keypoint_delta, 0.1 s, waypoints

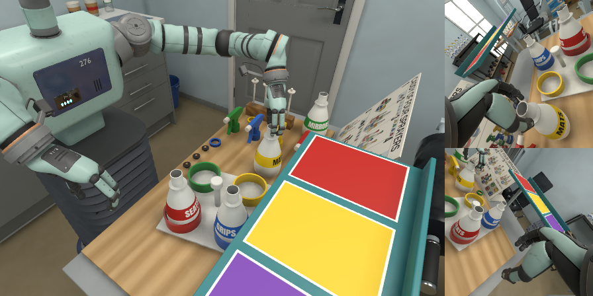R -217 353 281, 0 100 0, 96 0 -26, 48, tips 13 9 105, 20 70 105, 5 70 106. L 129 431 583, 0 100 0, -17 0 98, 38, tips 13 -14 104, 20 -64 106, 6 -65 105. Base. Camera 607, -1 66 76, 100 2 0

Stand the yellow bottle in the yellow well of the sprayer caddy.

R500500499504500500495500502t500500500i500500500m500500500 L500510500501501495500501504t500500500i500500500m500500500 B500500500
